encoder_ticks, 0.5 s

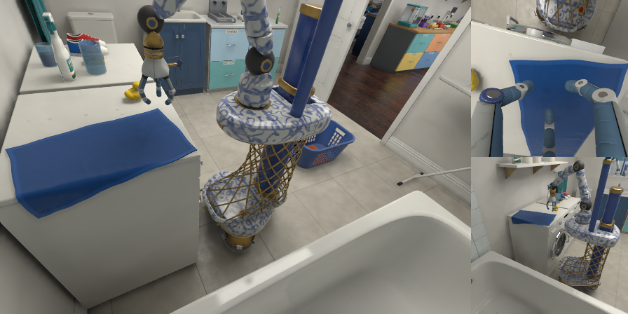R joints 3 15 -4 119 1 46 -80, 443 -44 962, 2 0 -100, 29 96 0, 58, tips 0 -37 146, 32 19 146, -32 18 146. Torso joints 532. Camera 586 747 1388, -41 -63 -66, -88 45 12
2086,2216,2008,3397,2061,2567,1133,58,0,-37,146,32,19,146,-32,18,146,532

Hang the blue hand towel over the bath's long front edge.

2017,2304,2039,3437,2057,2454,1233,58,0,-37,146,32,19,146,-32,18,146,532
